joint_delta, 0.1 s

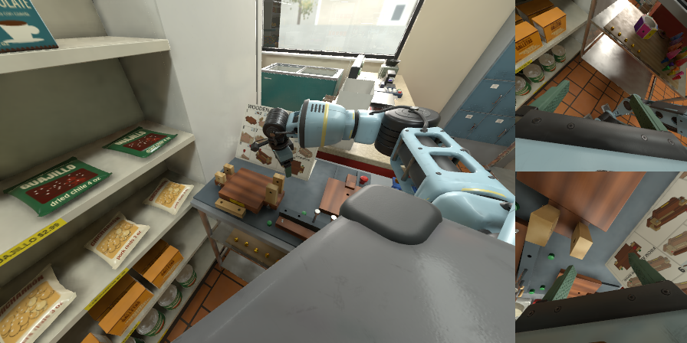R joints 105 59 -98 95 -108 90 -36, 504 -427 990, 8 -31 -95, 95 -26 16, 95. L joints 13 74 -76 129 -45 -23 -88, 188 209 778, 47 -57 -67, -63 -75 20, 110. Torso joints 489. Base. Head -34 41. Camera 121 -47 1420, 62 -42 -66, -56 -83 0

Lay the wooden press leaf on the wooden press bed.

R488572511496521506543500 L501500500500501500499500 B500500500 E500500
